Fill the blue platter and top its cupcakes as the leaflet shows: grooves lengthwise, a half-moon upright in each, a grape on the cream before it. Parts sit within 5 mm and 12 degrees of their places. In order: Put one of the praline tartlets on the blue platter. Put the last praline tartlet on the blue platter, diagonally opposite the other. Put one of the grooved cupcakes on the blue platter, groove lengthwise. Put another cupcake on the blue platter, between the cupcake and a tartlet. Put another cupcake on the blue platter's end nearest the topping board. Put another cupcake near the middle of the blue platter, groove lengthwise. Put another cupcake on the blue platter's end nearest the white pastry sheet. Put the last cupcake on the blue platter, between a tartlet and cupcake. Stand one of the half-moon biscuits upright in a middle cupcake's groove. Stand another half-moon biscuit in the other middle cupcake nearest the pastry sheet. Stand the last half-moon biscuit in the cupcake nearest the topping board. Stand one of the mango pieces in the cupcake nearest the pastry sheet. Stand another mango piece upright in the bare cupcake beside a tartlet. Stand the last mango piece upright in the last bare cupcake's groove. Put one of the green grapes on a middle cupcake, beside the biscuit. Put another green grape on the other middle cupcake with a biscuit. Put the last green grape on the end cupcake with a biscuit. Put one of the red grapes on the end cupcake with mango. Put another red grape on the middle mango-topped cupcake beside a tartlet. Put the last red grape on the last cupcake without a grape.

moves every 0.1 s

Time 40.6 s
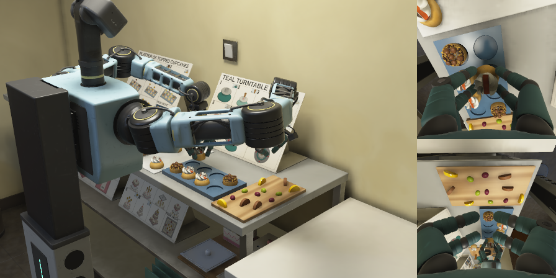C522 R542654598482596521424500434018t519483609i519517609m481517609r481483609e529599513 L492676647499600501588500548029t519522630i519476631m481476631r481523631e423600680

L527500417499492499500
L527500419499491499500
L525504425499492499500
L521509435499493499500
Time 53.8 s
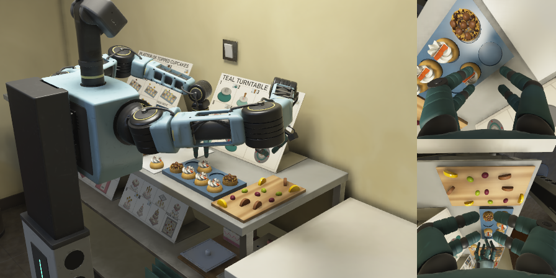C522 R542654598482596521424500434018t519483609i519517609m481517609r481483609e529599513 L492677662500600500504500600042t519529631i519471631m481471631r481530631e420600681

L477500585500511500500
L476500586500511500500
L476500584501510500500
L477499581501510500500
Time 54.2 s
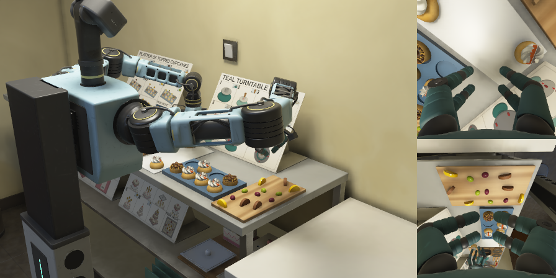C522 R541654598482596521424500435018t519483609i519517609m481517609r481483609e529599513 L485677690500600499516501599042t519529631i519471631m481471631r481530631e410603686

L481501568501508500500
L486505549501506500500
L492507528
L496505512
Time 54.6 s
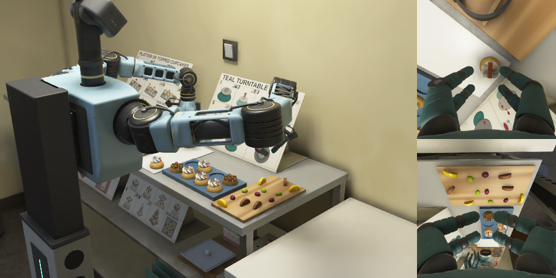C522 R541654598482596521424500435018t519483609i519517609m481517609r481483609e529599513 L480678709500600499524501597042t519529631i519471631m481471631r481530631e408606687

hold
L499500500
hold
hold
L499508500t500502500i500498501m500498501r500502501
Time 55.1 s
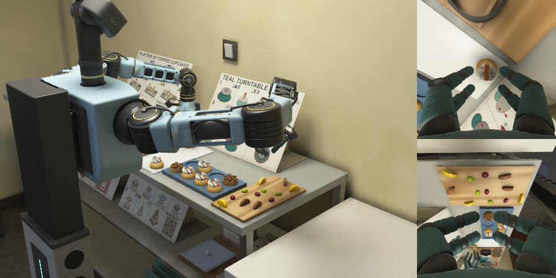C522 R541654598482596521424500434018t519483609i519517609m481517609r481483609e529599513 L480679710500600500524500597042t519529631i519471631m481471631r481530631e408606687

L499516500
L499523500i500498500r500501500
L499524500500501500500i500499500m500499500
L499520500
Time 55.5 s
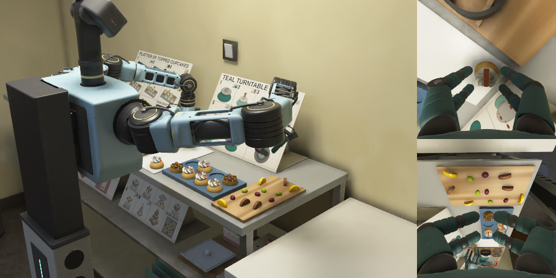C522 R541654598482596521424500434018t519483609i519517609m481517609r481483609e529599513 L480685710500600500524500597046t519531631i519469631m481469631r481531631e409609687

L499514499
L499507499
L499503499
hold
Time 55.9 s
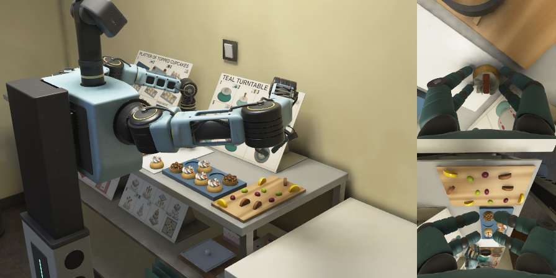C522 R541654598482596521424500434018t519483609i519517609m481517609r481483609e529599513 L480689710500600500525500597046t519531631i519469631m481468631r481531631e410611686

hold
hold
Lt500495500i500505500m500505500r500495500
hold
Lt500495500i500505500m500505500r500495500
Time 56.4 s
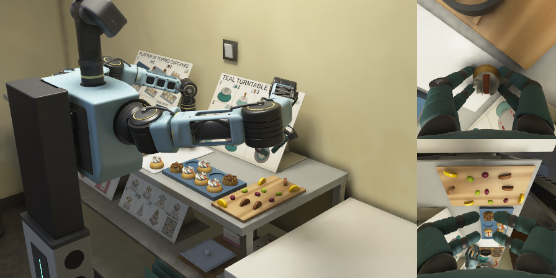C522 R541654598482596521424500434018t519483609i519517609m481517609r481483609e529599513 L480689710500600500525500597038t519527631i519472631m481472631r481528631e410611686

Lt500495500i500505500m500505500r500495500
Lt500495500i500505500m500506500r500495500
Lt500498500i500503500m500503500r500498500
Lt500498499i500504499m500504499r500497499
hold
L499495498e501494499
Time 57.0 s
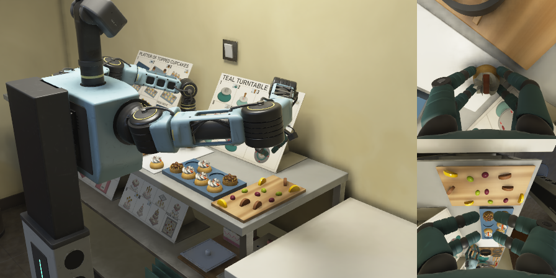C522 R541654598482596521424500434018t519483609i519517609m481517609r481483609e529599513 L480689710500600500525500597032t519524631i519475631m481476631r481524631e410611686

L499486494500501500500
L501480481500506500500m500502499
L503482460500514500500
L505487439500522500500
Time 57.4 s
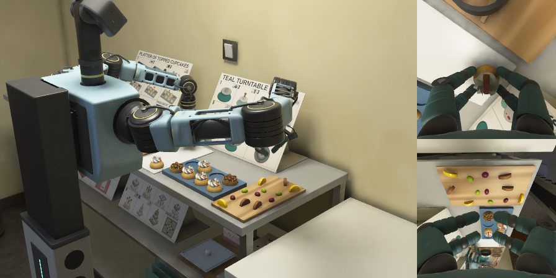C522 R541654598482596521424500434018t519483609i519517609m481517609r481483609e529599513 L480684705500600500530500595031t519524631i519476631m481476631r481524631e409607687

L506493422500528500500
L507497413500530500500
L507499410499532500500
L507500419499529500500
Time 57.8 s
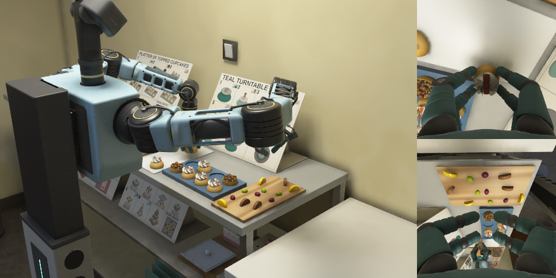C522 R541654598482596521424500434018t519483609i519517609m481517609r481483609e529599513 L483683679500600501559499581031t519524631i519476631m481476631r481524631e410604686

L505499435499523500500
L503500456499515500500
L501500477499508500500
L499500491
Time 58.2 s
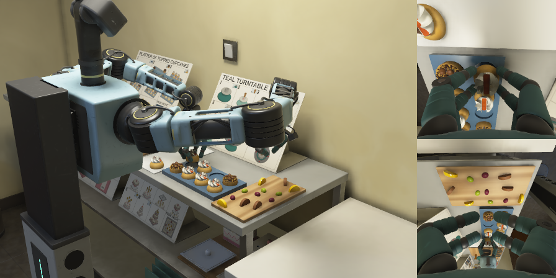C522 R542654598482596521424500434018t519483609i519517609m481517609r481483609e529599513 L484683661500600501575499567031t519524631i519476631m481476631r481523630e415604684

hold
hold
hold
L499503499
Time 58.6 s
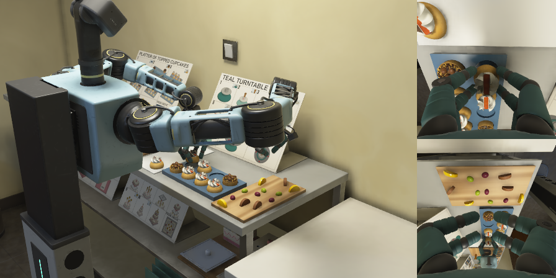C522 R541654598482596521424500434018t519483609i519517609m481517609r481483609e529599513 L484683661500600500575500566031t519523631i519476631m481476631r481523630e415604684

L499508500
L499512500
L499512500
L499510500e504501498
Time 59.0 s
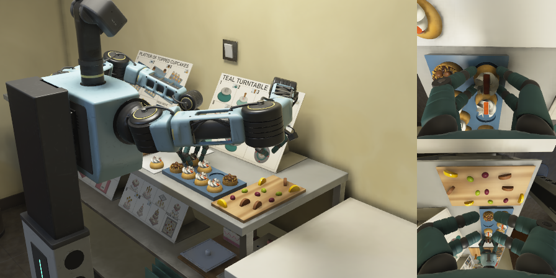C522 R542654598482596521424500434018t519483609i519517609m481517609r481483609e529599513 L484687661500600500575500566031t519523631i519476631m481477631r481523630e416605684

L499507500e504500498
Le502500499
hold
hold
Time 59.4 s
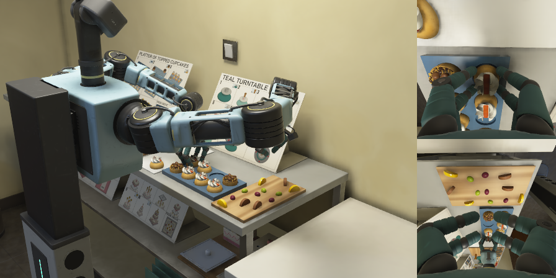C522 R542654598482596521424500434018t519483609i519517609m481517609r481483609e529599513 L484688661500600500575500566031t519523631i519476631m481477631r481523630e416605684

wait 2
Lt500499500i500501500m500501500r500499500
Lt500501500i500499500m500499500r500501500
Lt500502500i500498500m500498500r500502500
Lt500505500i500496500m500496500r500504500
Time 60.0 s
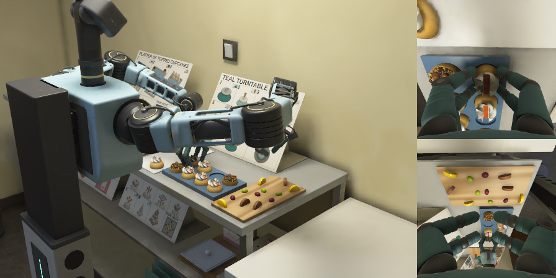C522 R541654598482596521424500434018t519483609i519517609m481517609r481483609e529599513 L484688661500600500575500566033t519524631i519475631m481476631r481524631e416605684

Li500496500m500496500r500504500
Li500496500
Li500496500
Li500496500
